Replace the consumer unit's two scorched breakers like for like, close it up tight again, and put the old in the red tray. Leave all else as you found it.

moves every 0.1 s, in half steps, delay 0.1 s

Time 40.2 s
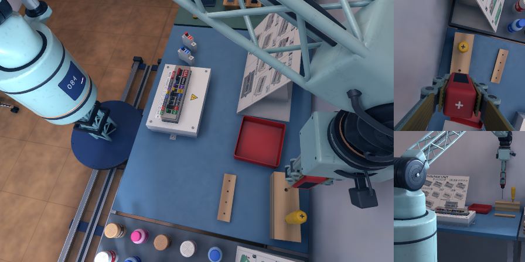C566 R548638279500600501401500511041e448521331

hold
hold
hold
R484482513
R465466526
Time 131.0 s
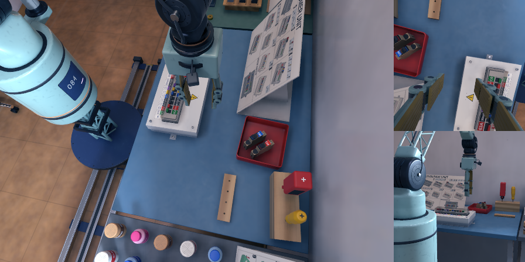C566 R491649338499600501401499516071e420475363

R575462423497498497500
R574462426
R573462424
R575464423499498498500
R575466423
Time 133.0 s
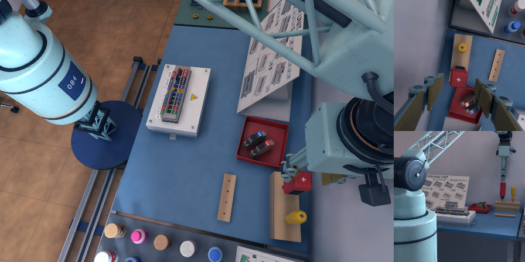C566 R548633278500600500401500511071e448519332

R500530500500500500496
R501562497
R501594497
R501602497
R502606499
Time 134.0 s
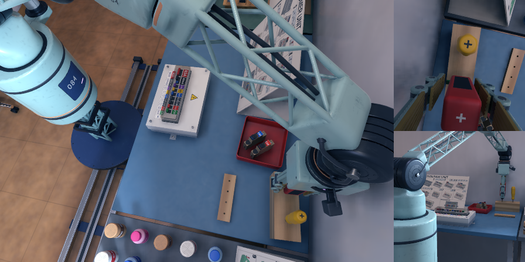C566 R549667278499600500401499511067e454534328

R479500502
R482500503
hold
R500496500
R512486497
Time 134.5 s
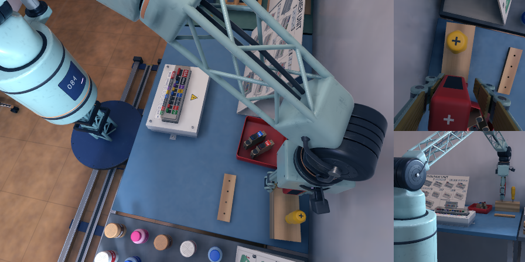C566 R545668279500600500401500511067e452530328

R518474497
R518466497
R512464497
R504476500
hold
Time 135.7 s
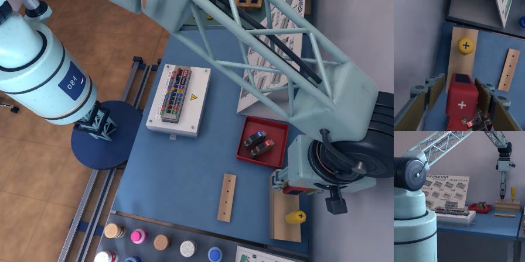C566 R548660278500600500401500511067e452530329

hold
hold
hold
hold
hold
R500486500
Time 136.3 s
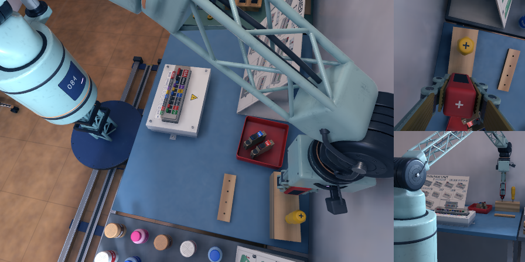C566 R548660278500600500401500511041e452530329

R500460500
R500428500
R500406500
R500412500
R500428500
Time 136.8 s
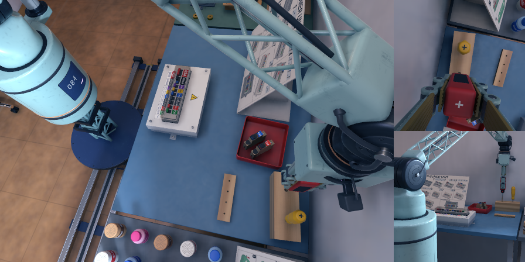C566 R548646278500600500401500511041e450524330

R500452500
R500474500
hold
R502494499
hold
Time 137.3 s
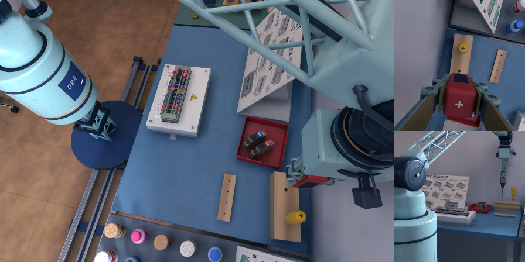C566 R548637278500600500401500511041e448521331

R500498500
hold
R490490508
R475472518
R452464536499502498500
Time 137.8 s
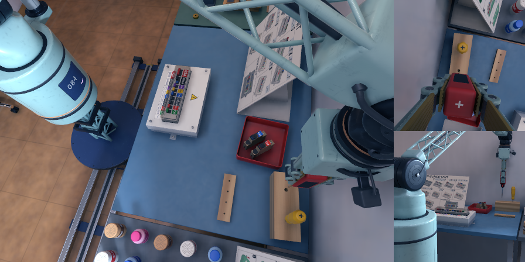C566 R546635279500600500401500511041e446517333

R427476554
R411492569501502502500
R406496573501502504500
R407494571502504506500
R408494568502504506500
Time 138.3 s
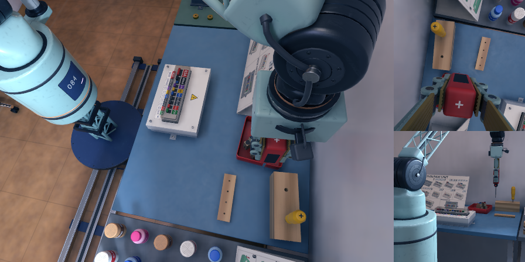C566 R527633294502600498401502513041e434495342

R408496568
R409496570502502506500
R409496570
R409496570502504506500
R407498569
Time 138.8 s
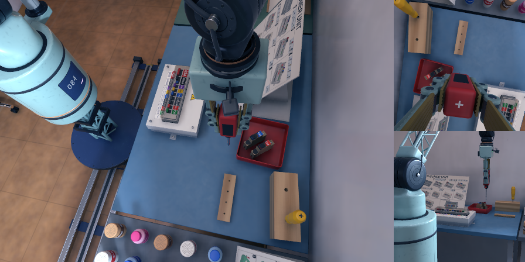C566 R504632312502600498401502516041e419477353

R408498568
R412500567504502505500
R416506565504504505500
R432522552
R459542531501502504500
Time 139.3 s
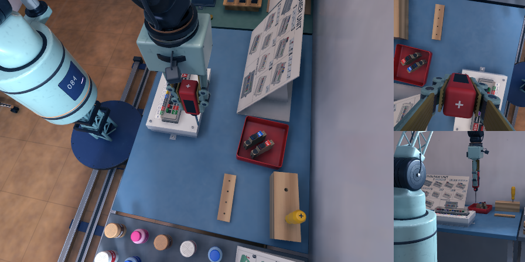C566 R479634331502600498402502519041e403464364

R484544513
R497532503
R500510500
hold
R500500500
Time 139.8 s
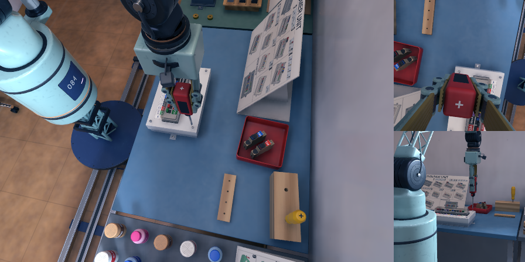C566 R477641333500600498402500519041e407466363

hold
hold
R499504498
R499512498
R501516497
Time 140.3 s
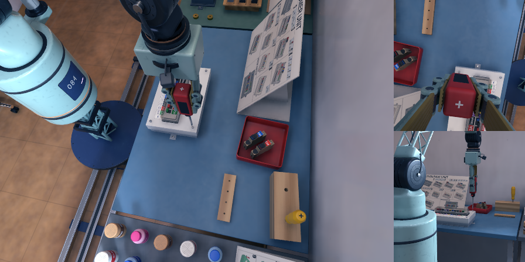C566 R477643332500600498402500519041e408467362

R502514499
R500512500
R500512500
R500512500
R500514500
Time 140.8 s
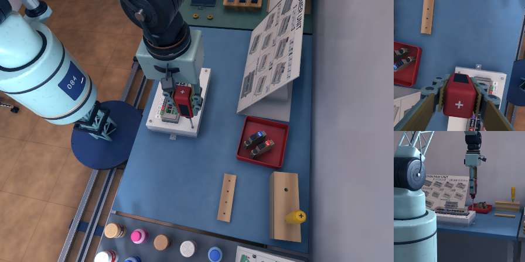C566 R477645332500600499402500519041e409468362

hold
hold
hold
hold
hold
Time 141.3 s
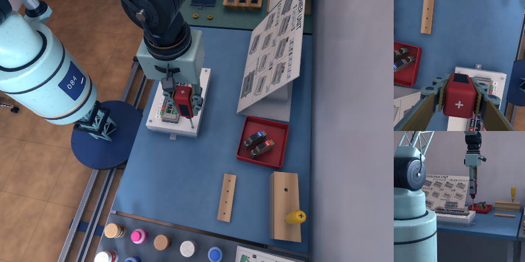C566 R477645332500600499402500519041e409468362

hold
hold
hold
R500512500
hold
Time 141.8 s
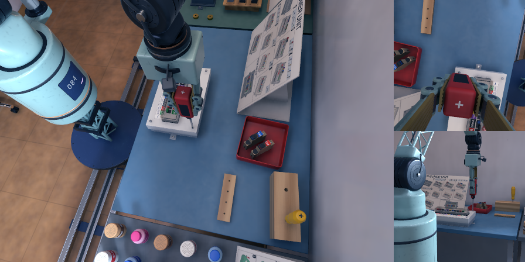C566 R477645332500600498402500519041e409468362

hold
hold
R500512500
hold
hold
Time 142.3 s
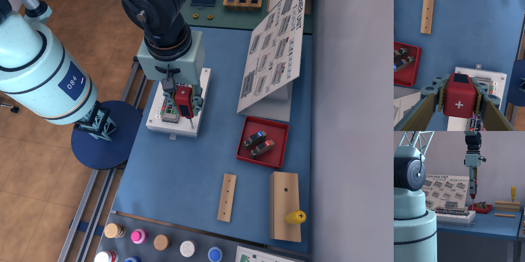C566 R477645332500600498402500519041e410468362

hold
R500512500
hold
hold
hold
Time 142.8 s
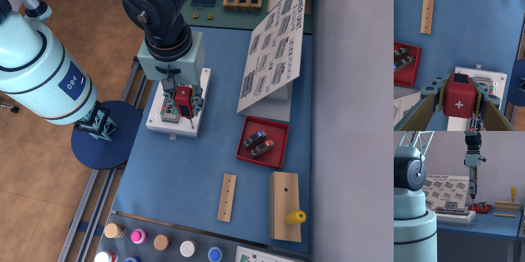C566 R477646332500600499402500519041e410468362

R500512500
hold
hold
hold
R497510499
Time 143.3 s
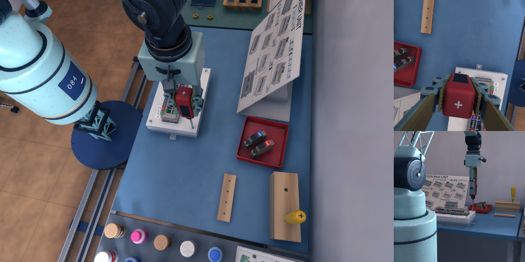C566 R477646332500600498402501519042e410468362

hold
hold
R498510501
hold
R498512501
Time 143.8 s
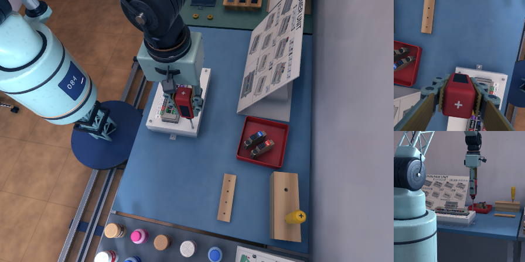C566 R477646332501600499402501518041e410468361

hold
hold
hold
R500514500
hold
hold
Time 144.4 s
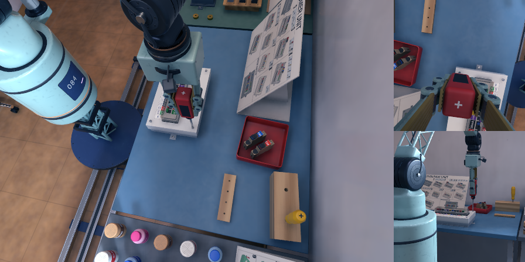C566 R477646332501600498402501517041e410468361

R498508501501502502500
R498502501501498502500
R498496501
R497488499
R491470499
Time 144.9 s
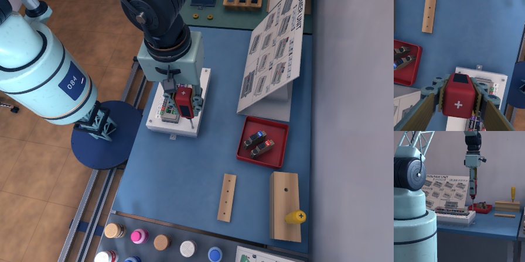C566 R477646332501600498401501517041e409468362

R480456499
R452464499
R420482499
R398492503
R393494512501502502500
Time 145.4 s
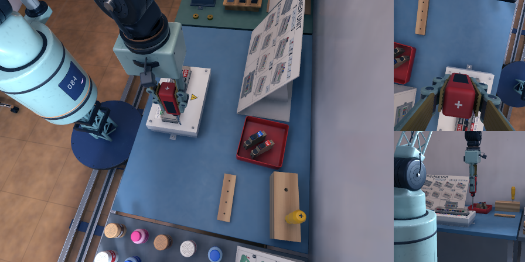C566 R462639332501600499401502517041e397460363

R397498523
R405500533500504504500
R424502532
R444506526
R470510516
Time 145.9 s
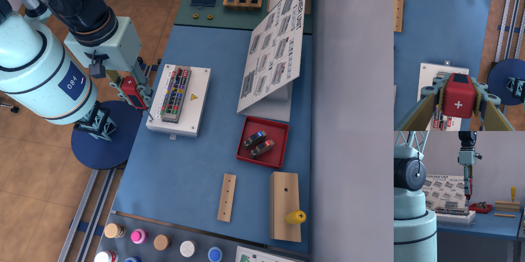C566 R440640339502600498402502519041e385454368

R490510506
R500506500
hold
hold
hold
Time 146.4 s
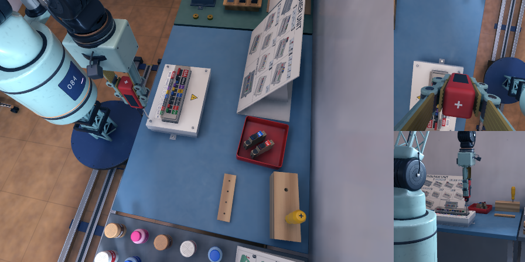C566 R439641340500600498402500519041e386454367

R500506500
R502514499499500498500
R502516499
R500514500
R500512500
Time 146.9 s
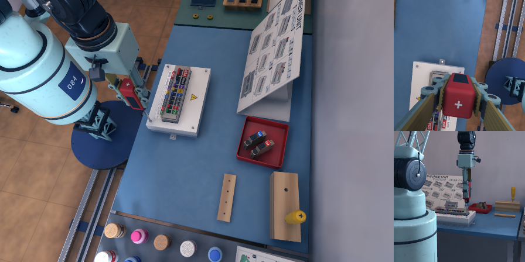C566 R439645340501600498402501519041e389456366

R500510500
R500510500
hold
R500512500
hold
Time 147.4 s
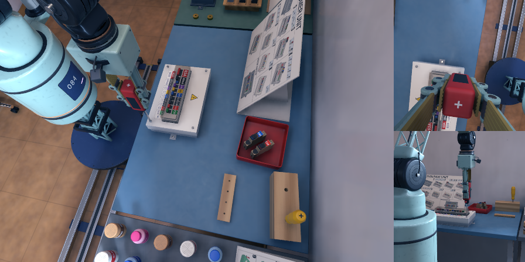C566 R439645340500600498402501519042e389456365

hold
hold
hold
hold
hold
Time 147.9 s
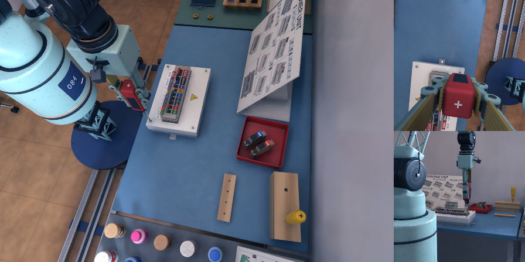C566 R439645340501600498402501519042e389456365

hold
hold
R498510501
hold
hold
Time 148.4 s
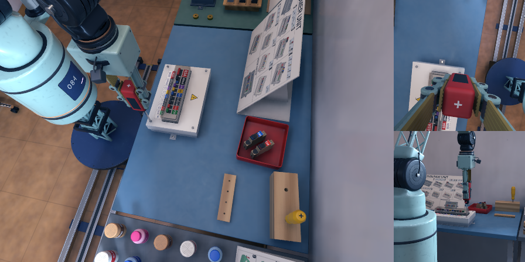C566 R439645340501600498402501519042e389456365

hold
R500510500
hold
hold
hold
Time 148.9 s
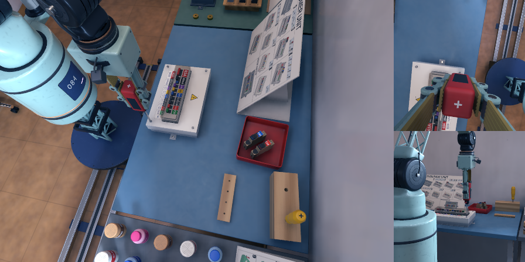C566 R439646340500600498402501519042e390456365

R498510501
hold
hold
hold
hold
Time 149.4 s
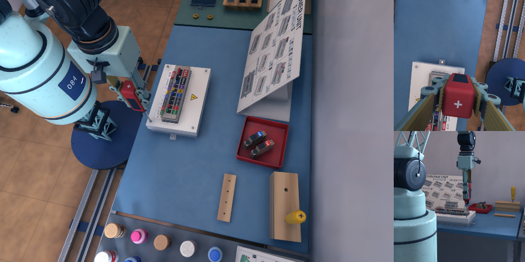C566 R439646340501600498402501519042e390457365

R498510501
hold
hold
hold
R498508501502500499500
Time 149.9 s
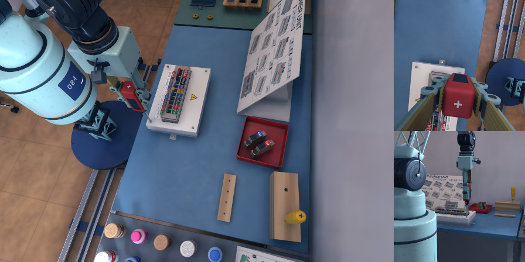C566 R439646340501600498402501519042e390457365

hold
hold
R501508502
hold
hold
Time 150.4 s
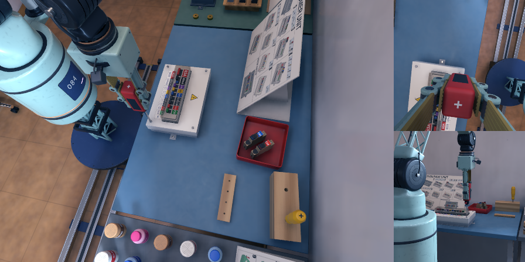C566 R439646340501600498402502518042e390457365

hold
R500510500
hold
hold
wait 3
R500506500500502500500
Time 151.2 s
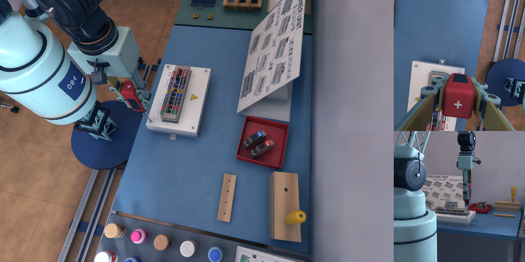C566 R439646340501600498401501517042e390457365

R500502500500500500500
R498496501
R499488503500500500500
R498470507
R501454519
R506464547
R515486578
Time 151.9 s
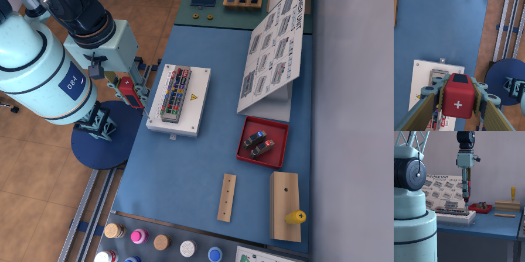C566 R439640342501600498401502517042e385453370

R519498598
R519496604504502499500
R520498606506502498500
R520498606
R521498608
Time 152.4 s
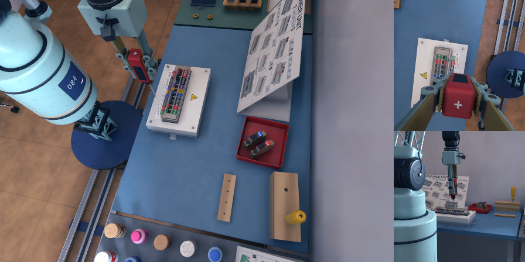C566 R443640365501600496402502518042e387452382

R520496606
R520496606506502500500
R520498600
R515502582
R511504560
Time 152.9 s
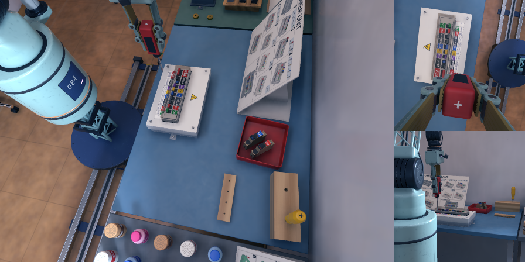C566 R449639394501600496402502519042e390453398

R506508532
R503508512
R502506499
hold
R500498500
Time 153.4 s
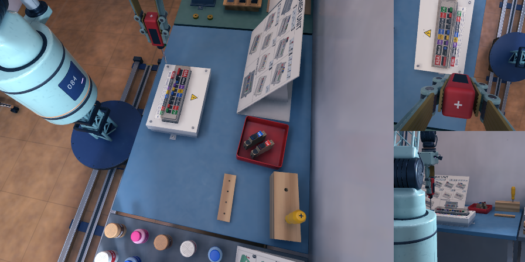C566 R450641400501600499402501519042e392454399

hold
hold
hold
R500508500
R499516498497502499500
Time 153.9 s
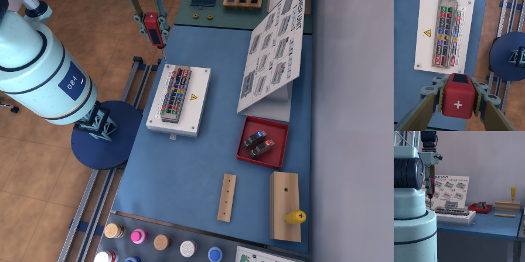C566 R450641400501600499402501519042e392454400

R499520498
R500514500
R500510500
R500508500
R500510500
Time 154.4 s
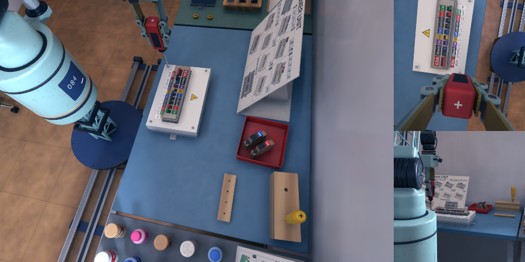C566 R450645400502600498402502520042e395455400

hold
hold
hold
hold
hold
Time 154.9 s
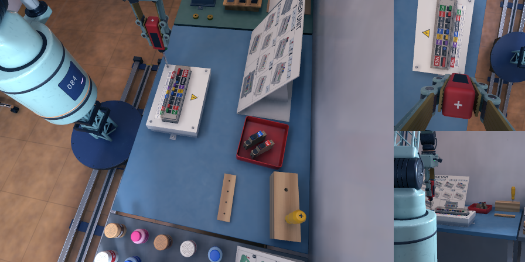C566 R450645400502600497402502520042e396456400

R500510500
hold
hold
hold
R501510497
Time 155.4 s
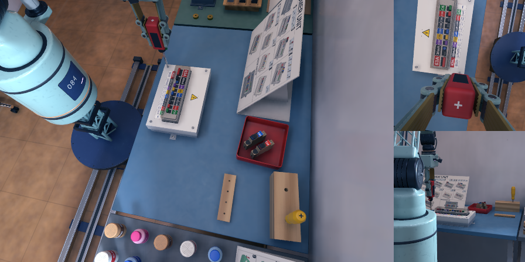C566 R450646400502600497402502520042e396456400

hold
hold
hold
hold
R500508500
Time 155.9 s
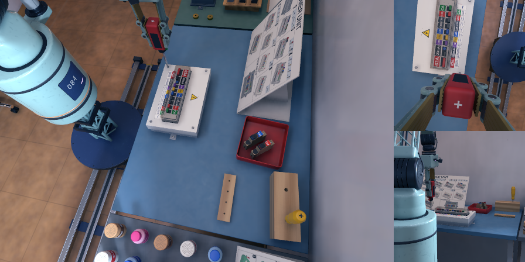C566 R450646400502600497402502520042e396456400

hold
R500508500
R500510500
hold
hold
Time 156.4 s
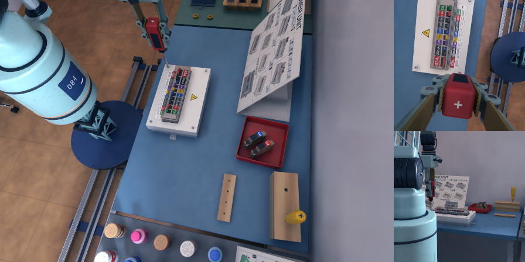C566 R450646400502600497402502520042e396456400

hold
hold
R500510500
hold
hold
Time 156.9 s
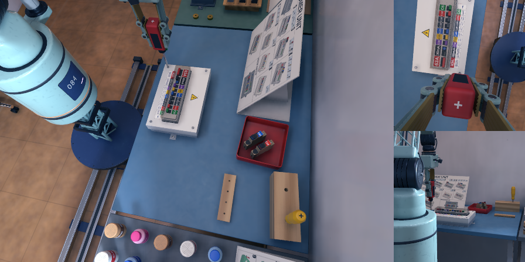C566 R450646400502600497402502520042e396456400

hold
hold
R500510500
hold
hold
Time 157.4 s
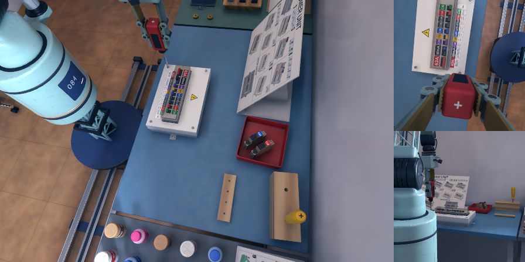C566 R450647400502600497402502519042e397456400

hold
R499510498
hold
hold
hold
